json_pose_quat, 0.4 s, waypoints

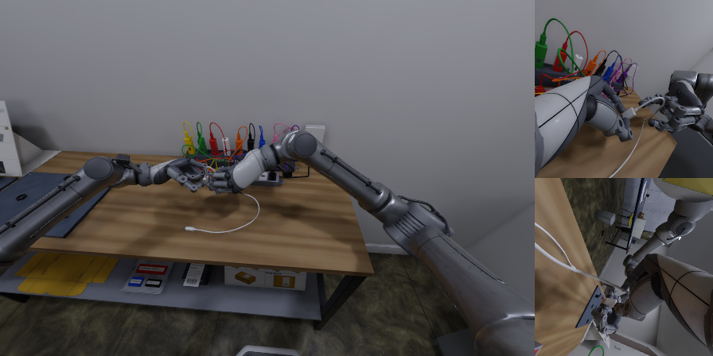R 519 179 190, 28 89 -36, -95 30 0, 15, tips 15 28 134, 16 73 136, 7 47 80, -11 43 71. L 536 219 159, -28 -89 -36, -95 30 0, 3, tips 18 -38 122, 19 -65 123, 7 -49 68, -12 -47 60. Base. Head 4 42. Camera 139 9 554, 74 5 -68, 7 -100 0
{"right": {"position": [0.519, 0.179, 0.190], "rotation": [0.457, -0.486, 0.666, 0.334], "gripper": 0.015, "thumb": [0.015, 0.028, 0.134], "index": [0.016, 0.073, 0.136], "middle": [0.007, 0.047, 0.080], "ring": [-0.011, 0.043, 0.071]}, "left": {"position": [0.536, 0.219, 0.159], "rotation": [0.456, 0.486, -0.666, 0.335], "gripper": 0.003, "thumb": [0.018, -0.038, 0.122], "index": [0.019, -0.065, 0.123], "middle": [0.007, -0.049, 0.068], "ring": [-0.012, -0.047, 0.060]}, "base": [0.000, 0.000, 0.000], "head": [0.074, 0.737]}

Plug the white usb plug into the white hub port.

{"right": {"position": [0.526, 0.202, 0.181], "rotation": [0.459, -0.485, 0.666, 0.332], "index": [0.016, 0.072, 0.135]}, "left": {"position": [0.535, 0.218, 0.159], "gripper": 0.000, "thumb": [0.019, -0.052, 0.117], "index": [0.021, -0.052, 0.116], "middle": [0.007, -0.048, 0.068], "ring": [-0.011, -0.046, 0.061]}, "head": [0.073, 0.737]}
